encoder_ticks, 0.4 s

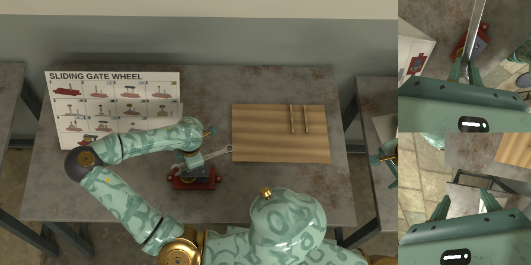R joints 113 69 -83 124 -121 128 71, 396 -301 1055, 1 1 -100, 86 51 1, 70. L joints -41 121 48 130 125 -85 27, 391 266 963, 1 -1 -100, -87 -50 0, 19. Torso joints 278. Base. Camera -118 167 2222, 44 6 -90, 13 -99 0
3333,2827,1100,3455,669,3504,2855,70,1581,3427,2589,3523,3465,1082,2350,19,278,0,0,2048

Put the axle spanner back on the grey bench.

3335,2827,1100,3455,668,3506,2853,70,1735,3159,2483,3610,3490,869,2450,0,278,0,0,2048
